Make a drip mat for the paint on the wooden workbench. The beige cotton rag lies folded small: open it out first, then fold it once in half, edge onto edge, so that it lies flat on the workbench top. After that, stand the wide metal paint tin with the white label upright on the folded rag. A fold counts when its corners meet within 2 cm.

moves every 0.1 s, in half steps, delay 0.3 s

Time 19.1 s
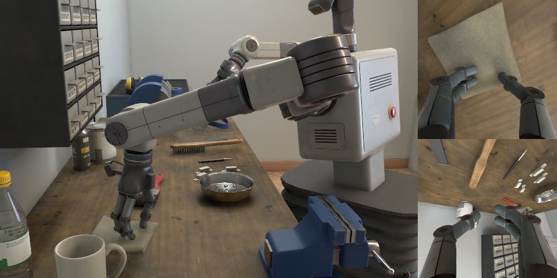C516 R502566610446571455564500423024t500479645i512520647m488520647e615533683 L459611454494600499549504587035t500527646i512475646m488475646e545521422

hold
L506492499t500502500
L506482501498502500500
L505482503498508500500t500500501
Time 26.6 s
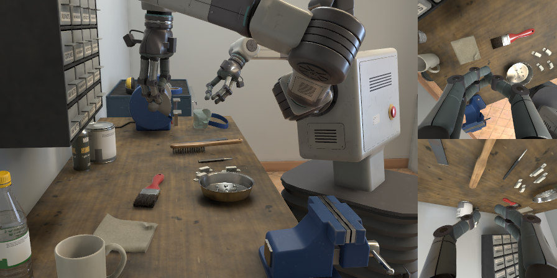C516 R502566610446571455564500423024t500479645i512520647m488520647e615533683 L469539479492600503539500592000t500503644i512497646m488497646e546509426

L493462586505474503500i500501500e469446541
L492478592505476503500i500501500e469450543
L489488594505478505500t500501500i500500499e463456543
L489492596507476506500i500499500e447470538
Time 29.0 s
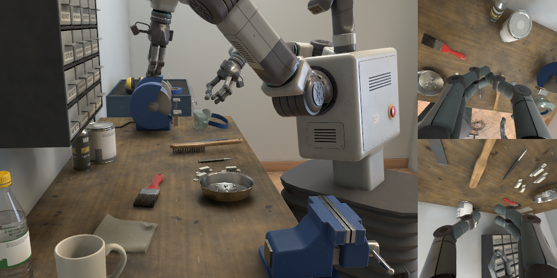C516 R502566610446571455564500423024t500479645i512520647m488520647e615532682 L456539561480598507468487594000t500505643i512497646m488496646e503487469

L508522449496516497500t500512502i500488501m500489501
L510536420496524497500t500523502i500478501m500478501
L509544404496530497500t500523501i500477500m500477500
L511550396495532497500m500484500
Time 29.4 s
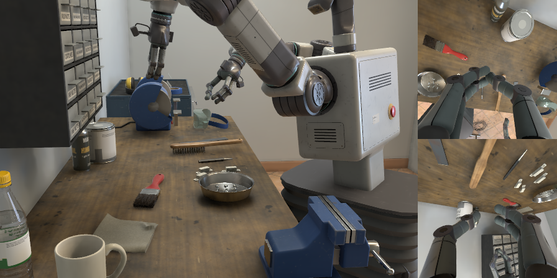C516 R502566610446571455564500423024t500479645i512520647m488520647e615532682 L457541558481598507471488595000t500506643i512495646m488495646e503488468

L510546402492532498500i500492500
L510538422492526498500t500502500
L509526445494518499500
L509520455496514499500t500499500e497572475
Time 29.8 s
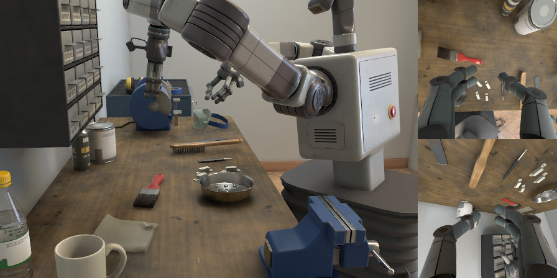C516 R502566609446571455564500423024t500479645i512520647m488520647e615532682 L459552536485599508495491599041t500530645i512472647m488472647e502511445

L506516458496512499500e506550479
L507520455494514499500i500501500m500501500e530508473
L508526438494520499500e565466462
L511532425496522497500
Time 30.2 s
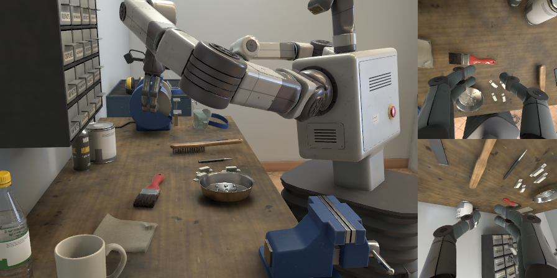C516 R502566610446571455564500423024t500479645i512520647m488520647e615533683 L460558526487599507507493600042t500530645i512471647m488471647e502528439

L514542413496526497500
L513548407495530497500
L510550402493532496500
L510550398493534496500
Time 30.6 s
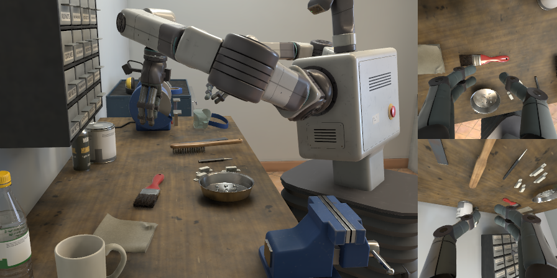C516 R502566610446571455564500423024t500479645i512520647m488520647e616532683 L461565511489599506523496597041t500530645i512472647m488472647e520520430

L512550400493534496500
L512552400495534497500
L509552406495532497500
L503554413494530499500
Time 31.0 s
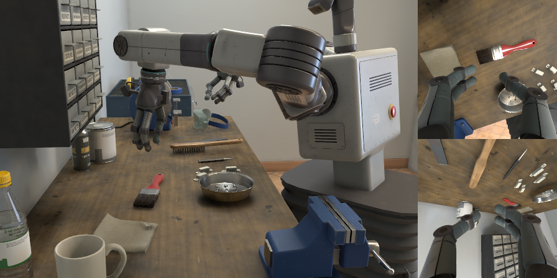C516 R502566610446571455564500423024t500479645i512520647m488520647e615532683 L463575492492600504543499590040t500530645i512472647m488472647e534518425

L501554427494528499500
L499558434495526497500
L495556444495522497500e499516496
L492560447495522497500
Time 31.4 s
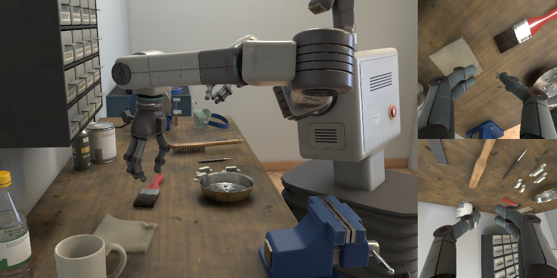C516 R502566610446571455564500423024t500479645i512520647m488520647e615532683 L464587473495600502562501578040t500530645i512472647m488472647e546519423

L493554456496520497500
L495544464498518500500
L498526477498510500500
L502508490
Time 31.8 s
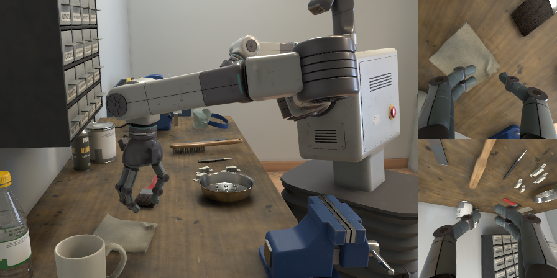C516 R502566610446571455564500423024t500479645i512520647m488520647e615533683 L462601461498600500575502566040t500530645i512472647m488472647e547522422

hold
hold
hold
hold
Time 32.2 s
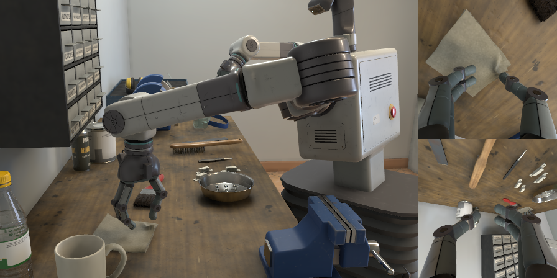C516 R502566610446571455564500423024t500479645i512520647m488520647e615533683 L462606456499600499579502562040t500530645i512472647m488472647e546522421

L505506503500502500500t500497501i500502500m500502500
L507518506500504500500t500498500i500503499m500503499
L509522506500506500500t500499500i500501500m500501500
L509520506t500498500i500502500m500502500
L507512504502502500500t500494499i500504499m500504499
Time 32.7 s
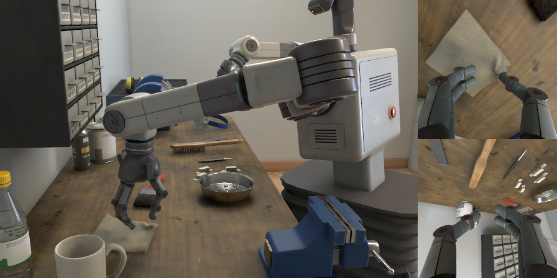C516 R502566610446571455564500423024t500479645i512520647m488520647e615533683 L462607457499600499579502561040t500529645i512473647m488473647e546522422

L504502503t500495500i500505500m500505500
Lt500495500m500505500
Lt500496501i500504501
Lt500496500i500504500m500505500
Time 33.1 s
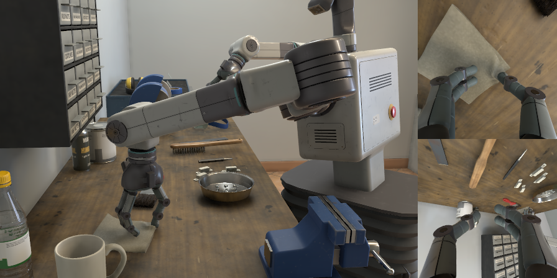C516 R502566610446571455564500423024t500479645i512520647m488520647e615533683 L463611458499600499581501559034t500526645i512475646m488475646e545523421

Lt500495500i500505500m500505500
L502498500498500502500t500495500i500506500m500505500
Lt500495500i500505500m500505500
Lt500495500i500505500m500505500
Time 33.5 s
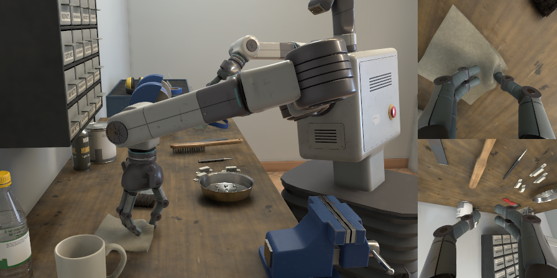C516 R502566610446571455564500423024t500479645i512520647m488520647e615533683 L463611458499600500581501559024t500521646i512480647m488480647e545523421

Lt500495500i500506500m500505500
L504498499500500502500t500495500i500506500m500505500
Lt500495500i500506500m500505500
Lt500495500i500506500m500505500
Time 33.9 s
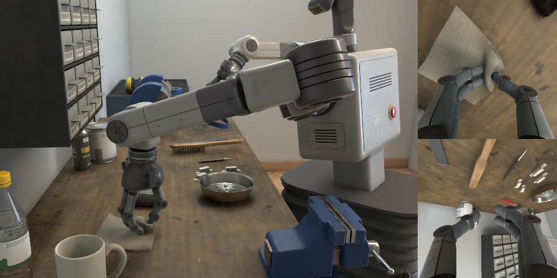C516 R502566610446571455564500423024t500479645i512520647m488520647e615533683 L463611458498600499581502559013t500515646i512485647m488485647e545523421

L502498500t500494500i500506500m500506500
Lt500494499i500507499m500506499
Lt500495499i500508499m500507499
Lt500498499i500504499m500508499
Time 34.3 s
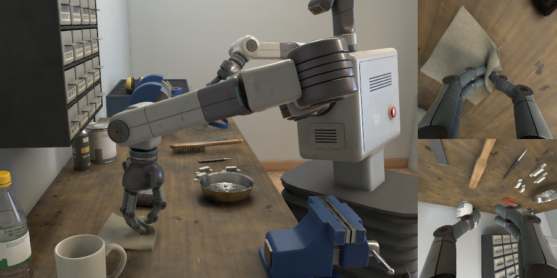C516 R502566610446571455564500423024t500479645i512520647m488520647e615533683 L463611458497600498581503559003t500510646i512490648m488490647e546523421

Lt500494498i500505498m500504498
Lt500490496i500508496m500507497
Lt500487494i500510495m500509495
Lt500487494i500511495
hold
L504494501
L505476503
L505458503e508498500
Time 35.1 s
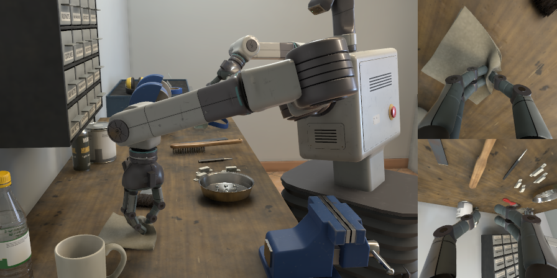C516 R502566610446571455564500423024t500479645i512520647m488520647e615533683 L463611458497600498581503559000t500509647i512492648m488492648e546523421

L505450503e510498500
L505456503e506498499
L504474503
L502488500
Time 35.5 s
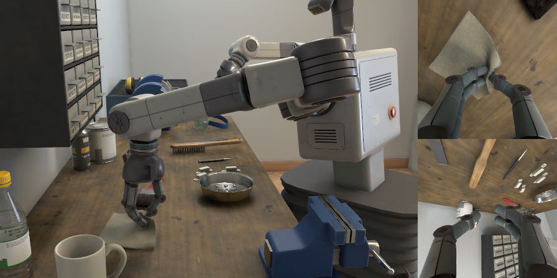C516 R502566610446571455564500423024t500479645i512520647m488520647e615533683 L463604458497600498581503559000t500509647i512492648m488492648e548522421

hold
hold
hold
hold
